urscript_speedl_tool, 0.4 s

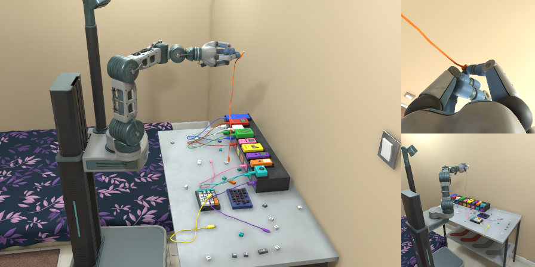R 168 516 1747, 99 4 12, 4 -100 1, 0, tips 0 21 128, 8 0 154, 0 -19 95, -9 0 154. Base. Camera 1115, 1 46 89, 100 -2 0

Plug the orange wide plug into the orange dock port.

speedl(in_tool([0.000, 0.000, 0.000, 0.00, 0.00, 0.00]), a=5)
rq_move(255)
set_thumb([0.000, 0.000, 0.000])
set_index([0.000, 0.000, 0.000])
set_middle([0.000, 0.000, 0.000])
set_ring([0.000, 0.000, 0.000])
set_base([0.000, 0.000, 0.000])
